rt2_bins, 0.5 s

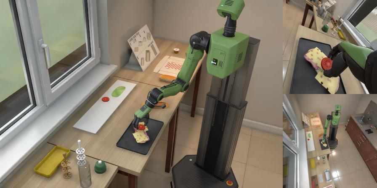R 507 -252 73, 7 -4 -100, 97 -23 8, 47, tips 15 13 124, 23 76 125, 7 75 125, -10 41 62. Base. Camera 1624 718 1281, -63 -55 -55, -67 74 2

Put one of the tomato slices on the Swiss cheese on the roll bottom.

0 149 152 108 135 141 137 168 128 128 128 128 128 128 128 128 128 128 128 128 128 128 128
